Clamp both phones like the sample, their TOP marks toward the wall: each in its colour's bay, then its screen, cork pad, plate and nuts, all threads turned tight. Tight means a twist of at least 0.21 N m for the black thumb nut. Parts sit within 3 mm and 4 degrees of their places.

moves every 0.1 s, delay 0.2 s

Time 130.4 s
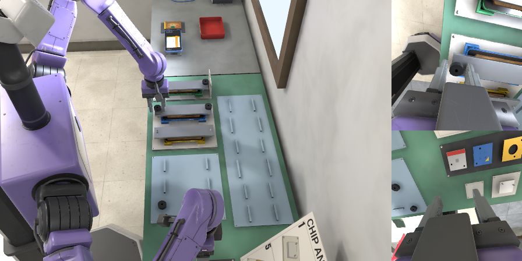C549 R503726348500600500506500400063e456689281 L463752498500600500596500526037e411632509

L500499500500471500500
L500499500500487500480
hold
hold
hold
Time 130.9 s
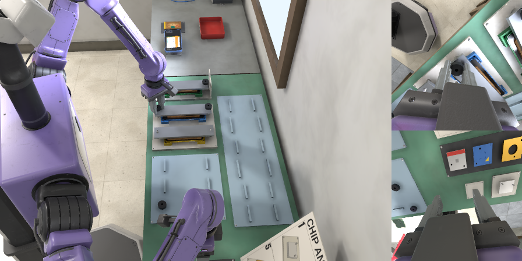C549 R503726348500600500506500400063e456689281 L463752498500600500575500566025e415629502

L500500500500510500500e496503508
L500500500500526500500
L500500500500545500500e487513525
L500500500500560500500
L500500500500569500500e481523535
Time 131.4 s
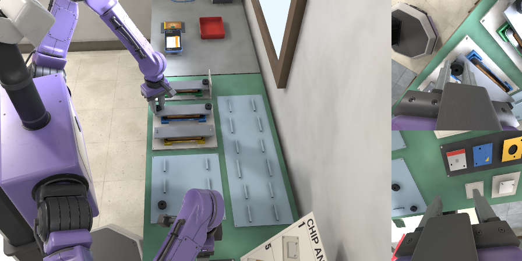C549 R503726348500600500506500400063e456689281 L463752498500600500589500545025e413631506

L500500501499572500500
L500500501499573500500e481528533
L501500501499573500500
L501500500500574500500e484528526
L501500500500574500500
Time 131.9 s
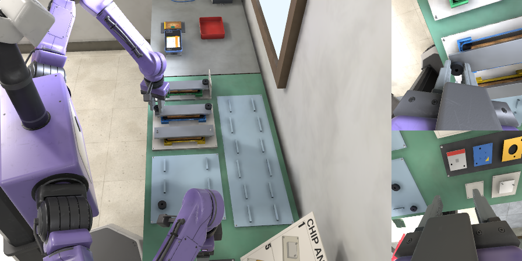C549 R503726348500600500506500400063e456690281 L463752498500600500582500443025e405641520

L501500500500573500500e486528521
L501500500499573500500
L501500500499573500500
L501500500500574500500e491523513
L501500499500574500500
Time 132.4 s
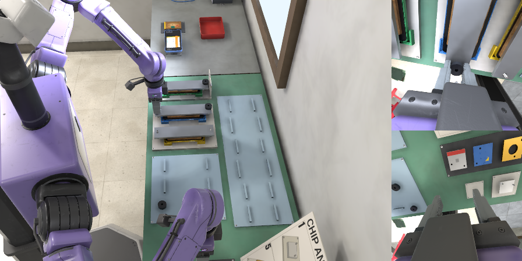C549 R503726348500600500506500400063e456690281 L463752498500600500486500401025e399652528

L501500499500574500500
L501500499499573500500e493519508
L501500499499573500500
L501500499499573500500
L501500499500574500500e496515505
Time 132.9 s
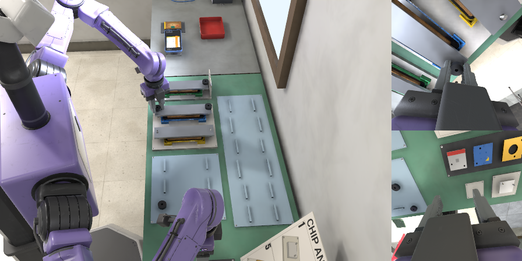C549 R503726348500600500506500400063e456690281 L463752498500600500405500468025e396661532

L501500499500574500500
L500500499500574500500
L500500499500574500500
L500500499500574500500e497512503
L500500499500570500500
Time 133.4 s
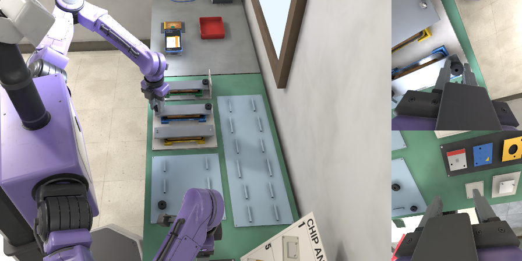C549 R503726348500600500506500400063e456690281 L463752498500600500429500571025e394666534

L500500499500562500500
L500500499500547500500
L500500499500527500500
hold
hold
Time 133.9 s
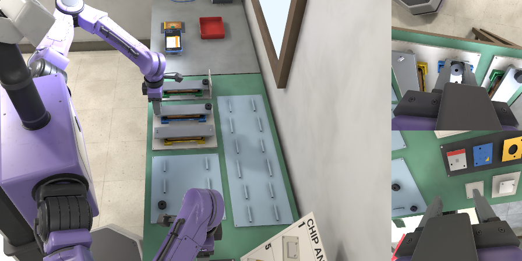C549 R503726348500600500506500400063e456690281 L463752498500600500505500600025e393669535

hold
L500500500500500500512
hold
hold
hold
L500500500500497500500
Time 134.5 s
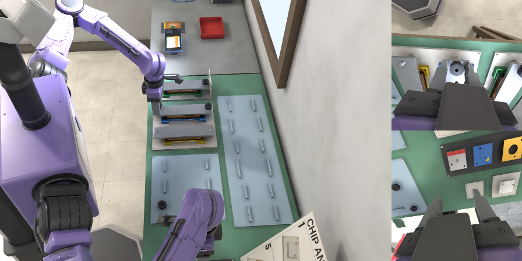C549 R503726348500600500506500400063e456690281 L463752498500600500507500600037e393669535

L500500500500483500500
L500500500500465500500e500498500
L500500500500446500500
L499500500500435500500
L499500500500429500500
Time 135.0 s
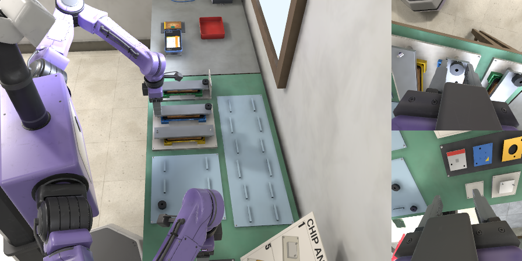C549 R503726348500600500506500400063e456689281 L463752498500600500474500596037e393669535

L500500500500427500500e504490497
L500500500500427500500
L500500500500427500500
L500500500500427500500e504488496
L500500500500427500500
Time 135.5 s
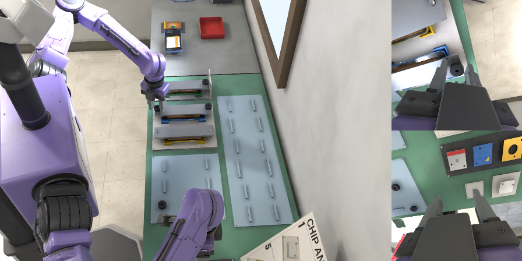C549 R503726348500600500506500400063e456689281 L463752498500600500402500522037e395664533

L500500500499426500500
L500499500500426500500e505484494
L500500500500427500500
L499500500500427500500
L500500500500427500500e508479489
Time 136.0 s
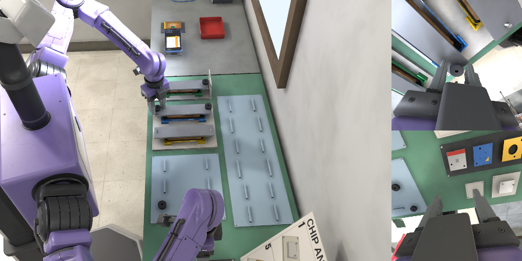C549 R503726348500600500506500400063e456689281 L463752498500600500437500423037e397657531

L500500500500427500500
L500500500500427500500e509478487
L500499500500427500500
L499499500500426500500e511476483
L500500500500427500500
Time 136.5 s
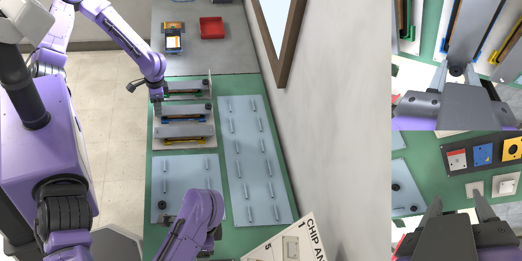C549 R503726348500600500506500400063e456689281 L463752498500600500540500408037e402647525

L500500500500427500500e513475477
L500500500500427500500
L500499500500427500500e515475471
L500500500500428500500
L500500500500434499500e515480472
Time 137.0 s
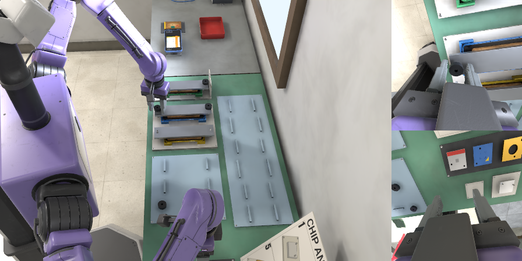C549 R503726348500600500506500400063e456690281 L463752498499600500600501495037e408636514

L500500500500444499500
L500500500500463500500e511487477
L500500500500480500480
hold
hold
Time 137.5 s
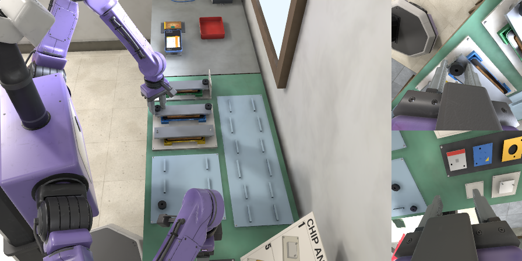C549 R503726348500600500506500400063e456690281 L463752498500600500577500564025e415629503

L500499500500500500500
L500499500500503500500
L500499500500517500500
L500499500500535500500
L500499500500554500500
L500500500500565500500e483519532
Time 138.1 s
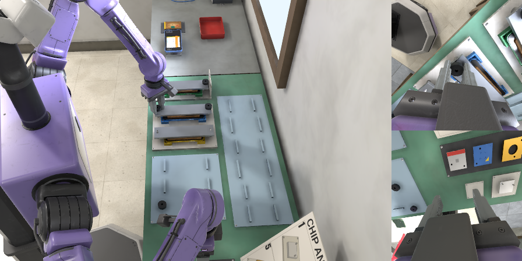C549 R503726348500600500506500400063e456690281 L463752498500600500582500558025e414630504

L500500500500571500500
L500500500499573500500e480527536
L500500500499574500500e481528533
L501500500499574500500
L501500500500573500500e484528526
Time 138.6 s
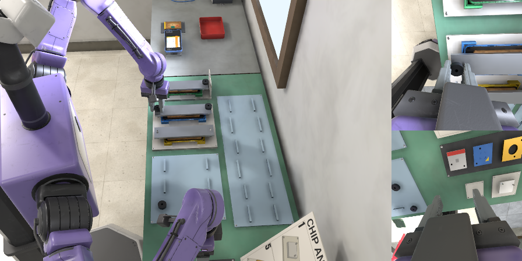C549 R503726348500600500506500400063e456690281 L463752498500600500593500463026e406639518

L501500500500573500500
L501500500500573500500e487528520
L501500500499574500500
L501500500499574500500e489525515
L501500500499574500500
